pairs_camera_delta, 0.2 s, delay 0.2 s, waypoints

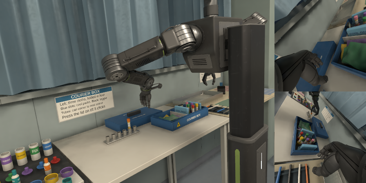R 521 -57 1457, 10 98 18, -99 9 7, 32, tips 13 17 105, 18 62 105, 4 62 105, -11 62 102, -23 63 92. L 69 87 1253, 10 98 19, 11 18 -98, 33, tips 12 -17 104, 18 -62 106, 3 -62 105, -10 -63 102, -23 -64 92. Base. Camera 473, -10 -98 -19

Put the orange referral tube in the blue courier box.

R: position x=+0 y=+0 z=+0 rotation rx=+0.2 ry=-0.1 rz=-0.2 grip=+1 thumb thumb_x=+0 thumb_y=+0 thumb_z=+0 index index_x=+0 index_y=+0 index_z=+0 middle middle_x=+0 middle_y=+0 middle_z=+0 ring ring_x=+0 ring_y=+0 ring_z=+0 little little_x=+0 little_y=+0 little_z=+0 | L: position x=-107 y=+40 z=-43 rotation rx=-0.4 ry=-4.6 rz=-0.6 grip=+1 thumb thumb_x=+0 thumb_y=+0 thumb_z=+0 index index_x=+0 index_y=+1 index_z=+0 middle middle_x=+0 middle_y=+0 middle_z=+0 ring ring_x=+0 ring_y=+0 ring_z=+0 little little_x=+0 little_y=+0 little_z=+0 | base forward=+0 left=+0 turn_left=+0.0
